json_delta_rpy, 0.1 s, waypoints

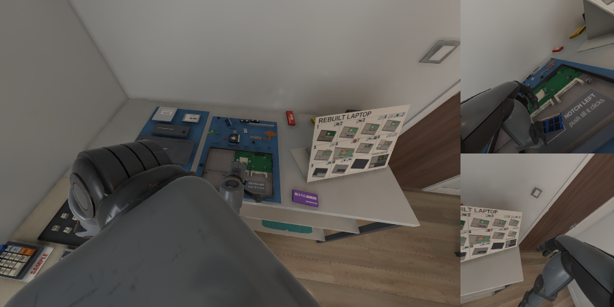R 582 -242 429, 0 0 -100, 100 0 0, 96, tips 17 -13 122, 29 106 123, 6 107 125, -18 107 121. L 343 258 44, 18 17 -97, -77 -59 -25, 12, tips 17 -26 108, 26 -66 109, 6 -44 75, -13 -40 67. Base. Head 48 55. Camera 99 53 661, 39 43 -82, 74 -68 0

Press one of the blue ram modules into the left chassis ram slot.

{"right": {"position": {"x": -0.2, "y": 0.5, "z": -0.3}}, "left": {"position": {"x": -5.0, "y": -5.1, "z": -0.6}, "rotation": {"roll": -1.9, "pitch": 1.7, "yaw": -14.0}, "grip": 0.10, "thumb": {"thumb_x": -0.1, "thumb_y": -1.8, "thumb_z": 0.1}, "index": {"index_x": -0.7, "index_y": 1.4, "index_z": 0.0}, "middle": {"middle_x": 0.0, "middle_y": 0.0, "middle_z": -0.5}, "ring": {"ring_x": 0.0, "ring_y": -0.7, "ring_z": 0.1}}, "base": {"forward": -0.1, "left": 0.0, "turn_left": 0.0}, "head": {"pan": -0.8, "tilt": -0.2}}
